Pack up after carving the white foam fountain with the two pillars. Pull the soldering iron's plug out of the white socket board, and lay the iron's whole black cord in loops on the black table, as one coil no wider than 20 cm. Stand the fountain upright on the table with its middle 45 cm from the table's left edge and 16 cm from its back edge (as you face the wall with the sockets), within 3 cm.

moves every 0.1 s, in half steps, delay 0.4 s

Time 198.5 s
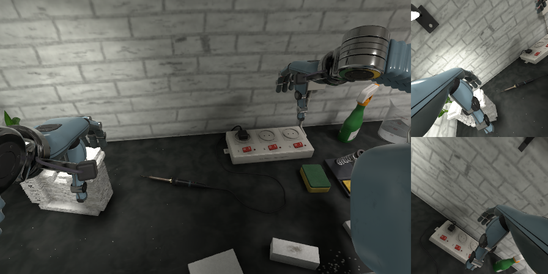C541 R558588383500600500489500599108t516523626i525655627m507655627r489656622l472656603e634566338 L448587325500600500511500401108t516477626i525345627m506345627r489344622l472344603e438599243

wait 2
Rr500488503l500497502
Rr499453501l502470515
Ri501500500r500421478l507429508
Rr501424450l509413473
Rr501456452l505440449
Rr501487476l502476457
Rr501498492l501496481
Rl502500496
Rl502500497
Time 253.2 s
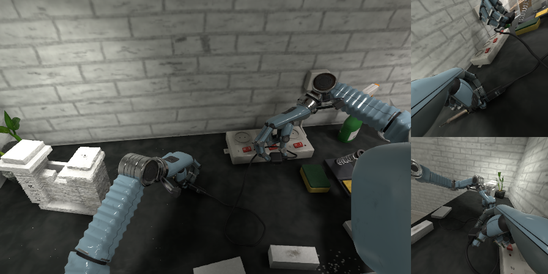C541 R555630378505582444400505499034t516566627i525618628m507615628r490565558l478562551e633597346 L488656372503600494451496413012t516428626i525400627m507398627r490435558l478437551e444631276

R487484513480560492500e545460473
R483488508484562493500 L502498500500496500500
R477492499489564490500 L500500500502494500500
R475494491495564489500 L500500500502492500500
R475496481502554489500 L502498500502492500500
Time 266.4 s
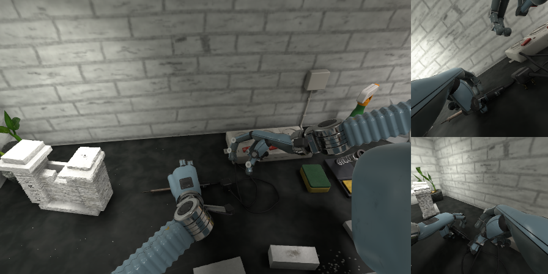C541 R528631368451578461445507583051t516555628i526623627m507623627r491563571l479561563e635559334 L489658369499597526524526406046t517441625i525379627m507378627r490437571l479440563e447640268

hold
Lt500502500
hold
Lt500501501
Lt500501500
hold
Lt500502500
hold
Lt500501501
Lt500501500
hold
Lt499502500
hold
Lt500501501
Lt500501500
hold
Lt500502500
hold
Lt500501501
Lt500501500
hold
Lt500502500
hold
Lt500501501
Lt500501500
hold
Lt499502500
hold
Lt499501501
Lt500501500
hold
Lt500502500
hold
Lt500501501
Lt500501500
hold
Lt500502500
hold
Lt500501501
Lt500501500
hold
Lt500502500
hold
Lt500501501
Lt500501500
hold
Lt499502500
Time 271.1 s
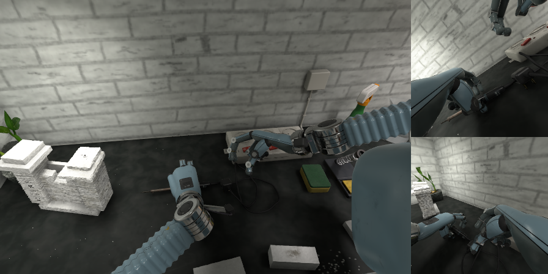C541 R528631368452578461445507583051t516555628i526623627m507623627r491563571l479561563e635559334 L489658369499597526524526406046t517440625i525379627m507378627r490437571l479440563e447640268

hold
Lt499501501
Lt500501500
hold
Lt500502500
hold
Lt500501501
Lt500501500
hold
Lt500502500
hold
Lt500501501
Lt500501500
hold
Lt500502500
hold
Lt500501501
Lt500501500
hold
Lt499502500
hold
Lt500501501
Lt500501500
hold
Lt500502500
hold
Lt500501501
Lt500501500
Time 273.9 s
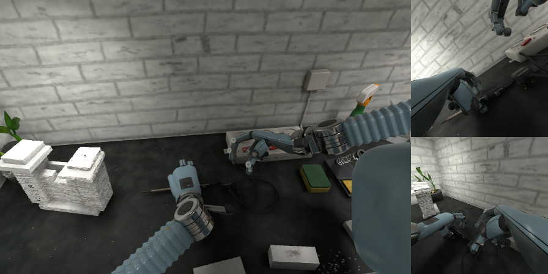C541 R528631368452578461445507583051t516555628i526623627m507623627r491563571l479561563e635559334 L489658369499597526524526406046t517440625i525379627m507378627r490437571l479440563e447640268

hold
Lt500502500
hold
Lt500501501
Lt500501500
hold
Lt499502500
hold
Lt500501501
Lt500501500
hold
Lt500502500
hold
Lt500501501
Lt500501500
hold
Lt500502500
hold
Lt500501501
Lt500501500
hold
Lt499502500
hold
Lt500501501
Lt500501500
hold
Lt500502500
hold
Lt500501501
Lt500501500
hold
Lt500502500
hold
Lt500501501
Lt500501500
hold
Lt500502500
hold
Lt500501501
Lt500501500
hold
Lt499502500
hold
Lt500501501
Lt500501500
hold
Lt500502500
hold
Lt500501501
Lt500501500
hold
Lt500502500
hold
Lt500501501
Lt500501500
Lt499503500
Lt500502500
Lt500501500
Lt500501501
Lt499504501
Lt499503500
Lt500501500
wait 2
Lt500501500
Lt500503500
Lt500502501
Lt500502500
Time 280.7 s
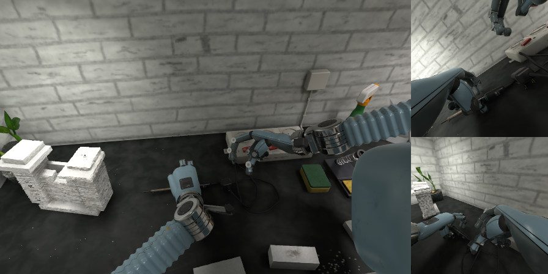C541 R528631368452578461445507583051t516555628i526623627m507623627r491563571l479561563e635559334 L489658370499597526524526406046t517441625i525379627m507378627r490437571l479440563e447640268

Lt500501501
Lt500501500
hold
Lt500502500
hold
Lt500501500
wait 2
Lt499504501
Lt499502500
Lt500501501
Lt500501500
Lt500501500
Lt499504500
Lt500503500
Lt500502501
Lt500502500
Lt500501501
R504498501 L500498500t500501500
R513496501502502501500 L500488500t500500501
R527490500502504501500 L500472498t499502500
R549484501503506503500 L501452498t499503502e487468515
R566478501505508505500 L500438500500502500500t499501502e484458520
R575478503505510505500 L498434500496504501500t500504501
R577476503505510505500 L492428500494508501500t501497499
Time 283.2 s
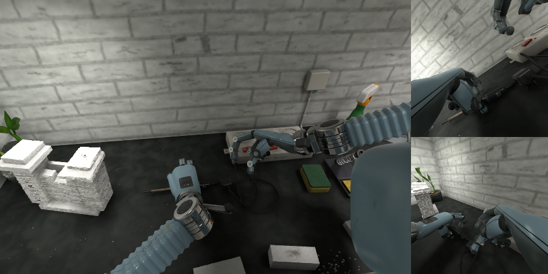C541 R531630368450579463446506584051t516555628i526623627m507623627r491563571l479561563e639560333 L489655369499597526524526406046t517441625i525379627m507378627r490437571l479440563e446638269

R577476503505510505500 L485414499490514502500t500499499
R577476503505510505500 L482402500486520501500
R575478503505508505500 L477394499484522502500
R564482501503508505500 L475392500484524502500
R546486502503506503500 L469394497482524502500
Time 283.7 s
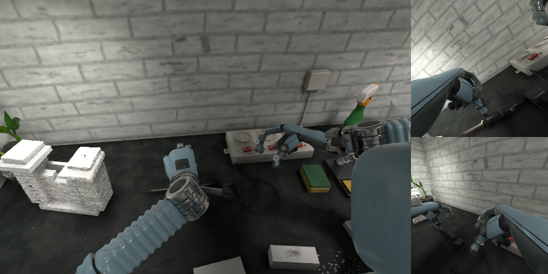C541 R551624370443578473454498589051t516555628i526623627m507623627r491563571l479561563e658562320 L487636369499598522517521404049t516444628i525379627m507378627r490437571l479440563e441623273

R527492500 L455402494484522502500t500501500
L434422489488520501500
R502498500 L416446483490516500500
R500500500 L403476480494508499500
R500500500500502500500 L396498477496502501500
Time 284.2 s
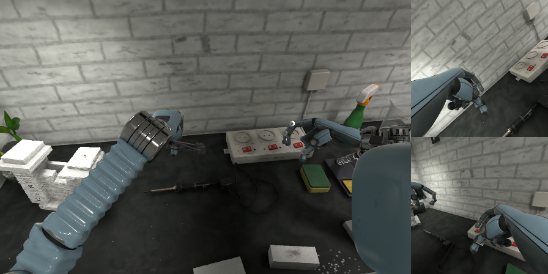C541 R566619370439576479460493591051t516555628i526623627m507623627r491563571l479561563e669563307 L479607368500600505495505400048t516443627i525379627m507378627r490437571l479440563e439600273

L392512476499500502500
L392516476
L392518476
L396518477
R500500500 L407516479
